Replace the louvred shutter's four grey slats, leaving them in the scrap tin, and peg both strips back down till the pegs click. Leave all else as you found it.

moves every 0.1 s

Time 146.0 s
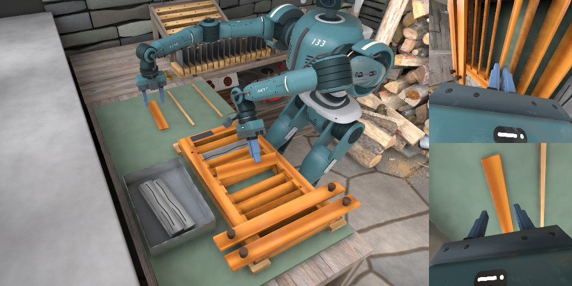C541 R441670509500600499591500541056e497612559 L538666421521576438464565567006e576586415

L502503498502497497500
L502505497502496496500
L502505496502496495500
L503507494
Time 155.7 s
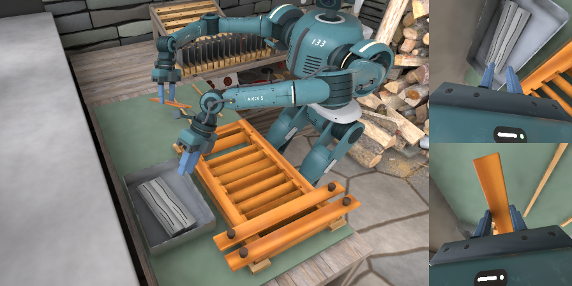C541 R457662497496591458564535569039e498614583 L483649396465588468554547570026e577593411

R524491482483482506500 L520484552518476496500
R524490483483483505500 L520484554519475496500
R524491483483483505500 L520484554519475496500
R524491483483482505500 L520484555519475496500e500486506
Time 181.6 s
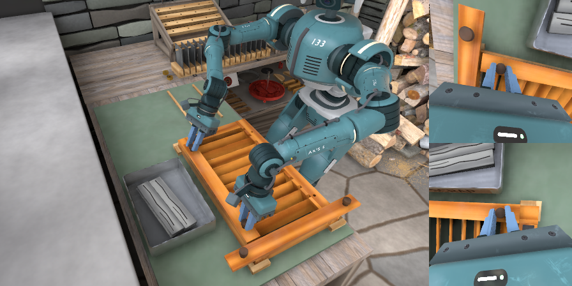C541 R484667437463586466432500574020e507609530 L524665362485598491453501588021e601600395

hold
L500503500
hold
L501499500
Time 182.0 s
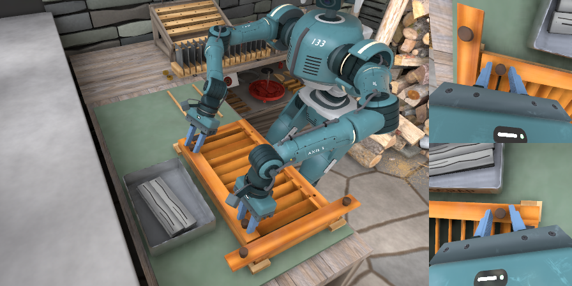C541 R483668437463586466432500574036e507609530 L524666362485598491453501588037e601601395

R501494500 L500493500
R500485500 L500485500500500500521
R500474500 L504476500
R501468501500500500464 L511472500500500499500
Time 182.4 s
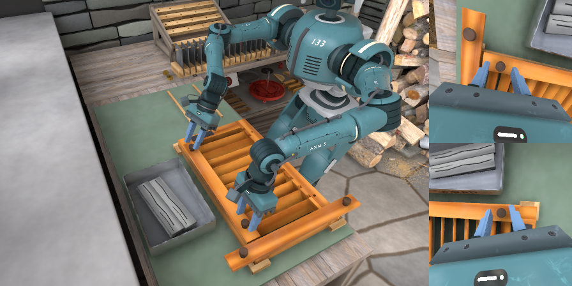C541 R484662437463586466432500574036e507606530 L525661362485598491453501588052e602598395

R507466504501500498500 L528479499502500497500
R514469507503502496500 L545491499503500494500e534492493
R529478515506504492500 L556499497504500493500e540496492
R544487522508506489500 L557501498504500493500e542499494
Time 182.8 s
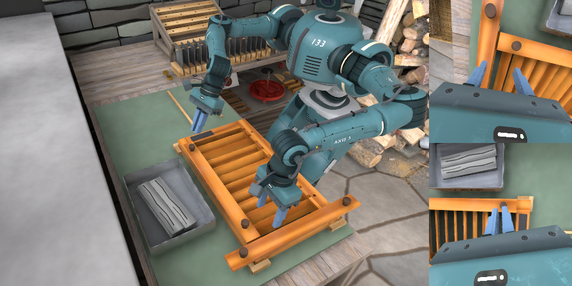C541 R490650440467590471435501576004e507599531 L541655361492599494453501588058e615595392

R551492527509508487500 L553504499504499493500
R553494527510508486500 L544507499503499494500
R554493528511508486500 L528512499502500496500
R553493527511508486500 L512514499
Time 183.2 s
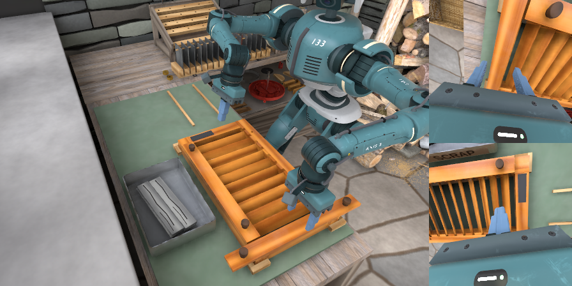C541 R512647452482597486444501583000e507595533 L559658361499600498452501588058e628597391

R548493525509508487500 L503510500
R542494522508507488500
R532495517506505491500
R521498511504503494500
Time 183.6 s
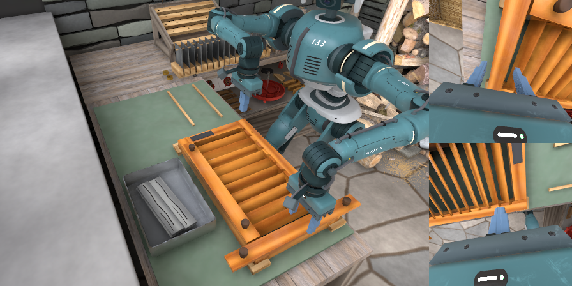C541 R529644461497600498452500588000e508594533 L560661361500600499452501588058e629598391

R510499505
hold
hold
R500501500501500500500
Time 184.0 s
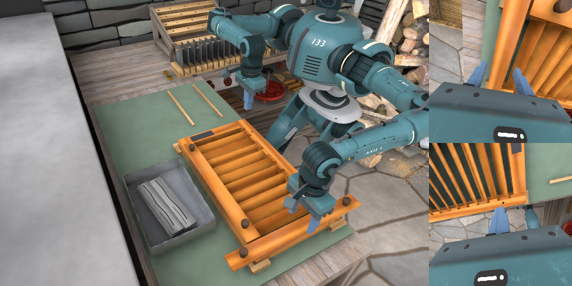C541 R532644462500600500453500588000e508594533 L560661361500600499452501588058e629598391

hold
hold
L500505500
L500511500
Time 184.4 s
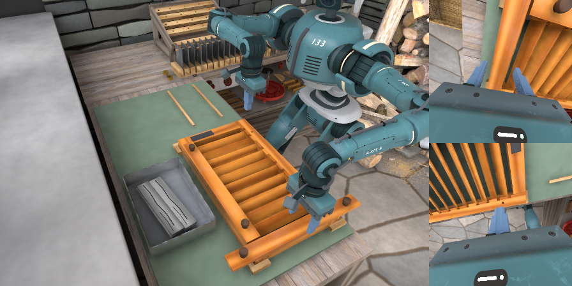C541 R532644462500600500453499588000e508594532 L560661361500600499452501588058e629599391

L500515500501500500500
L500516500
L499514500
L500512501500500500460
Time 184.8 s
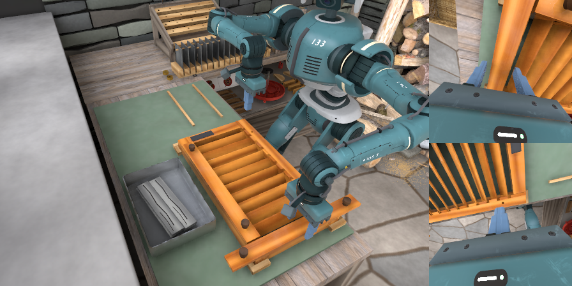C541 R532644462500600500453499588000e508595532 L560668361500600500453500588058e628601390

L500507500500500500460
L500503500500500500460
L500500500500501500460
L500500500500500500490
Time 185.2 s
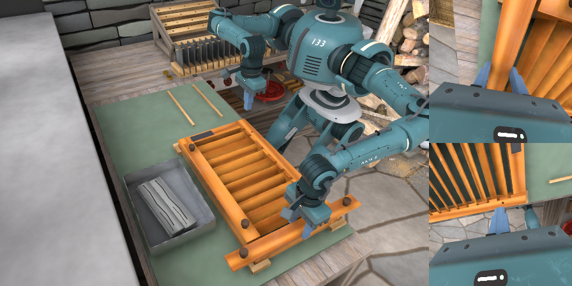C541 R532644462500600500453500588000e508595532 L560670361500600499453500588041e628601390

L500500500500500500490
L500499500500500500490
L500493500
L499485500
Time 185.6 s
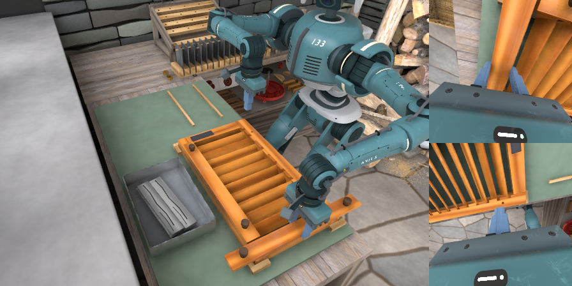C541 R532644462500600500453499588000e508595532 L560669361500600500453500588041e628601390

L499477500e500491501
L500473502500501500500e502488502
L499474508500505500500e503492501
L498479516500511500500e505495501
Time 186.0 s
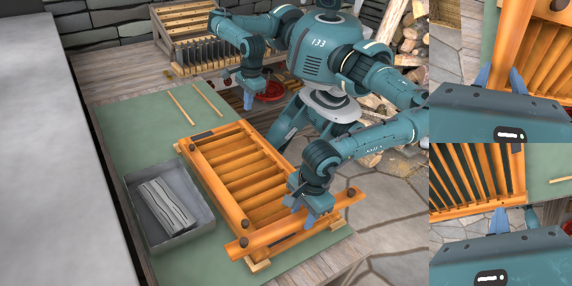C541 R532644462500600500453499588000e508594532 L559659362500600500455500590041e629597391

L497488527500519500500
L497495536500526500500
L497499542500529499500
L496499544501530500500
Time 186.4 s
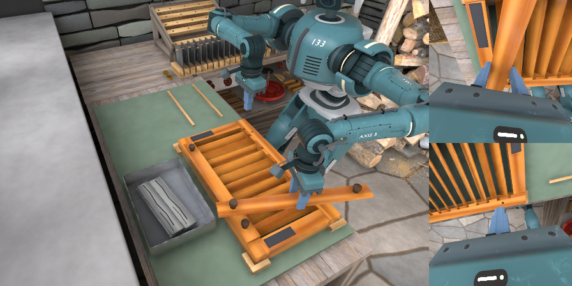C541 R532644462500600500453499588000e508595532 L558656376500600499488501599041e632597391

L496500544501530500500
L497500543501530500500e499495501
L497500544500531500500
L496499544500531500500
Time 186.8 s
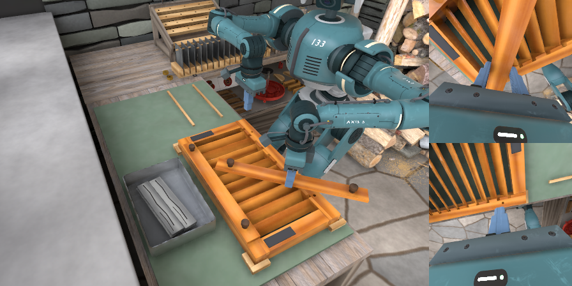C541 R532644462500600500453499588000e508595532 L557656394500600499532501595041e632596391

L496500544500530500500
L496500543501530500500
L496500543501530499500
L496501543501529499500e481491502
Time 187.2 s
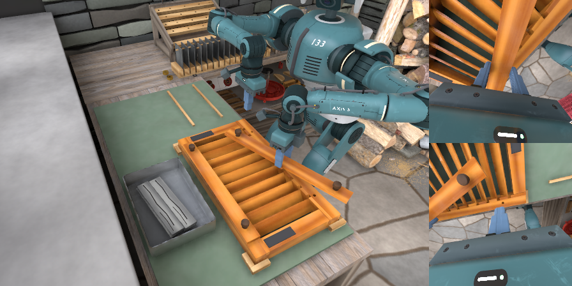C541 R532644462500600500453499588000e508595532 L555656413500600499570501572041e626594391

L497508538500526500500
R500500500 L498515528500520500500
L499519516501511500500
L500517506
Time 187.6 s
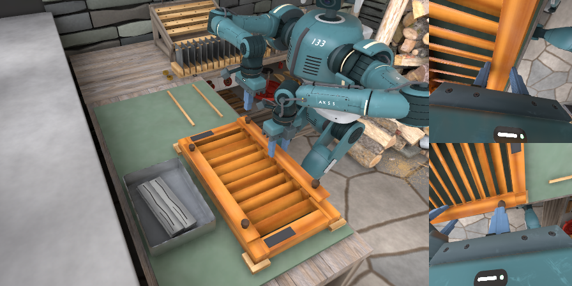C541 R532644462500600500453499588000e508594532 L554661425500600499588500548041e619593392

L501510501
hold
hold
L504501502499501500500
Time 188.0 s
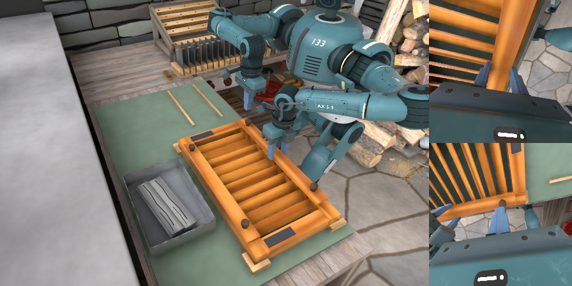C541 R532644462500600500453500588000e508594532 L554664425500600499588500548041e619595392

L509503504499501501500
L510505505
L508507504
L505510503
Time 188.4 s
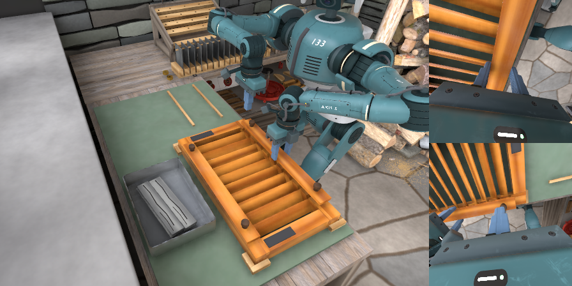C541 R532644462500600500453500588000e508594532 L558666427499600498588502547041e622596391

L502511501
L500511500
L500510500
L500506500
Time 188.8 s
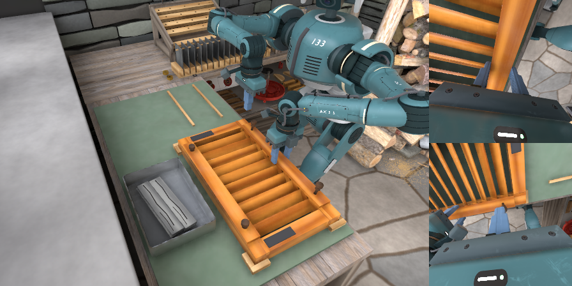C541 R532644462500600500453500588000e508594532 L558670427499600498588502547041e621598391

hold
hold
L500503500500500500515
hold
hold
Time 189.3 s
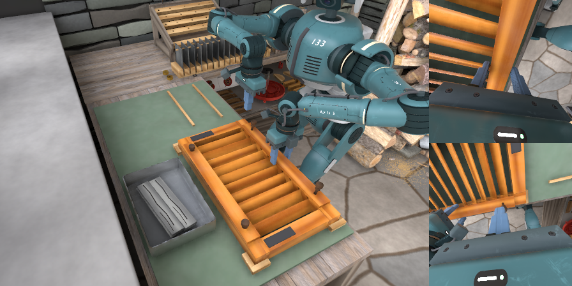C541 R532644462500600500453499588000e508595532 L558671427499600498588501547052e621598391

hold
R501502501 L500494500
R503507502 L500486500e503492501
R505512504 L500476500e506490501
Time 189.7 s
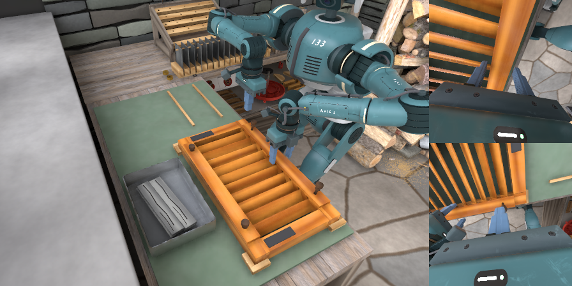C541 R532645462500600500453499588000e508595532 L558668427499600498588502547056e621597391

R506514505500501499500 L501466500e508487502
R507514505 L505465493501494502460
R506513505 L511473480503483505460
R505509503 L518484467505473508460
